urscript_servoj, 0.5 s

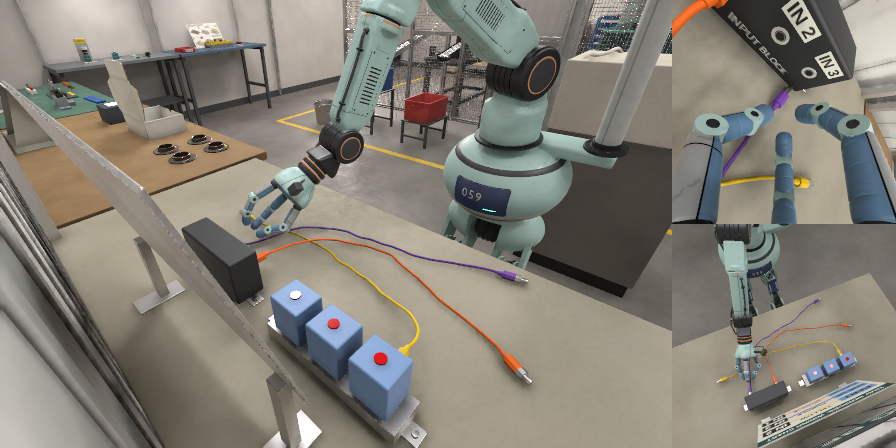R joints 23 43 109 -8 -35 67, 609 -257 45, 78 -27 -56, -2 -91 42, 25, tips 0 -20 147, 18 11 147, -18 10 147. Torso joints 292. Base. Camera 914 287 432, -59 -59 -55, -69 72 -4
servoj([0.4041, 0.7571, 1.9017, -0.1418, -0.6105, 1.1619])
rq_move(210)
set_thumb([0.000, -0.020, 0.147])
set_index([0.018, 0.011, 0.147])
set_middle([-0.018, 0.010, 0.147])
set_torso([0.292])
set_base([0.000, 0.000, 0.0000])

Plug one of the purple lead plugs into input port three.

servoj([0.3970, 0.8218, 1.7979, -0.1296, -0.5787, 1.1673])
set_index([0.018, 0.010, 0.146])
set_middle([-0.018, 0.010, 0.146])
set_base([0.000, 0.000, 0.0001])
